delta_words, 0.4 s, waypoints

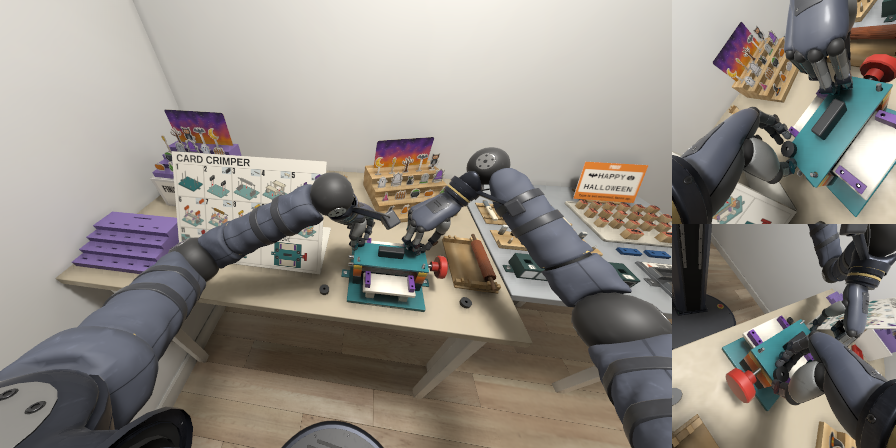R 209 410 370, 0 100 0, -96 0 -27, 18, tips 15 28 124, 24 61 125, 6 62 125, -9 40 62, -21 40 56. L 59 410 395, 0 100 0, -51 0 -86, 31, tips 14 -24 124, 24 -70 125, 6 -69 125, -9 -40 65, -22 -39 60. Base. Camera 521, 0 67 74, 100 0 0

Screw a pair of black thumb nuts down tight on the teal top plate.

R left 1 cw 42 close 15t501506498i500497499m500498499r500500498l500500498 L right 1 down 1 near 2 ccw 7 close 10t501495500i500506500m500505500r500500499l500500500 B500500500
